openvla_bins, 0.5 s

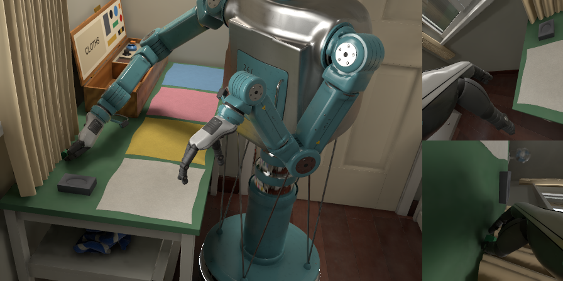R -426 41 1345, -76 57 31, 4 52 -85, 12, tips 15 28 124, 15 66 126, 6 43 74. L -21 68 1075, -7 85 52, 77 -28 57, 96, tips 15 12 123, 21 -106 124, 4 -106 125. Base. Camera 1493, 7 -85 -52

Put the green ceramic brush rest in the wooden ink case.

123 128 128 128 128 128 32 128 128 128 127 128 127 128 128 128 128 128 128 128 128 128 255 128 128 128 128 128 128 128 128 128 128 128 128
